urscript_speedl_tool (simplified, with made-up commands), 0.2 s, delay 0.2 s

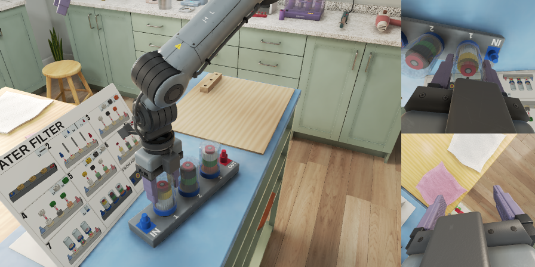R -470 286 1139, -44 88 -20, -42 0 91, 94. L -92 537 541, 0 100 0, -65 0 -76, 55. Base. Camera 638, -1 58 82, 100 1 0

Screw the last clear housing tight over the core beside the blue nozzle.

right: speedl(in_tool([0.000, 0.000, 0.000, 0.00, 0.00, 0.00]), a=5)
right: rq_move(0)
left: speedl(in_tool([0.000, 0.000, 0.000, 0.03, -0.03, 0.04]), a=5)
left: rq_move(65)
set_base([0.000, 0.000, 0.00])
